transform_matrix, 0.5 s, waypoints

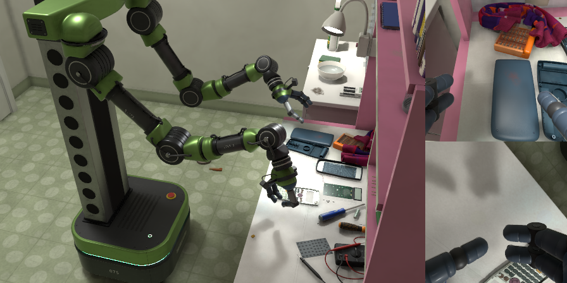R 729 -299 48, -4 1 -100, -78 63 3, 15, tips 0 -17 129, 12 15 131, -12 16 130. L 739 194 97, 79 -2 -61, -11 -99 -10, 94, tips 0 56 146, 12 -55 147, -12 -55 147. Camera 843 -1366 1064, -24 77 -59, 96 28 -3
right matrix: -0.628 -0.777 -0.035 0.729 -0.778 0.628 0.008 -0.299 0.015 0.033 -0.999 0.048; gripper: 0.015; thumb: 0.000 -0.017 0.129; index: 0.012 0.015 0.131; middle: -0.012 0.016 0.130
left matrix: 0.601 -0.106 0.792 0.739 -0.145 -0.989 -0.022 0.194 0.786 -0.101 -0.610 0.097; gripper: 0.094; thumb: 0.000 0.056 0.146; index: 0.012 -0.055 0.147; middle: -0.012 -0.055 0.147

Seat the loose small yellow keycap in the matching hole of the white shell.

right matrix: -0.880 -0.476 0.011 0.677 -0.476 0.879 -0.024 -0.402 0.002 -0.027 -1.000 0.031; index: 0.012 0.016 0.131
left matrix: 0.601 -0.106 0.792 0.739 -0.144 -0.989 -0.022 0.193 0.786 -0.101 -0.610 0.097; gripper: 0.093; index: 0.012 -0.055 0.146; middle: -0.012 -0.055 0.146
